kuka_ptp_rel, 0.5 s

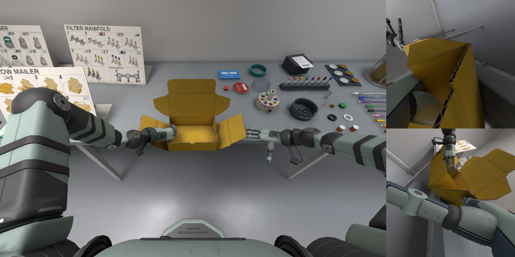R joints 106 62 28 94 -8 -30 -108, 474 -273 842, 12 25 -96, 43 86 28, 81, tips 96 -8 50, 22 119 83, 4 127 88, -14 121 82. L joints 103 20 9 98 -44 16 -144, 552 105 841, 80 -9 -59, 15 99 5, 0, tips 13 -35 104, 18 -45 106, 4 -43 105, -10 -41 102. Torso joints 744. Base. Head 0 55. Camera 126 -1 1466, 57 0 -82, 0 -100 0

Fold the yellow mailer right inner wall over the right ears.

R: PTP_REL {A1 -3.12, A2 -10.20, A3 6.11, A4 -7.29, A5 -2.18, A6 -9.60, A7 2.73}
R: SET_thumb({thumb_x 2.0, thumb_y 2.5, thumb_z -4.8})
R: SET_index({index_x -0.2, index_y 0.5, index_z 0.5})
R: SET_middle({middle_x -0.5, middle_y 2.6, middle_z -3.7})
L: PTP_REL {A1 0.19, A2 0.04, A3 -0.04, A4 0.27, A5 -0.01, A6 0.08, A7 -0.09}
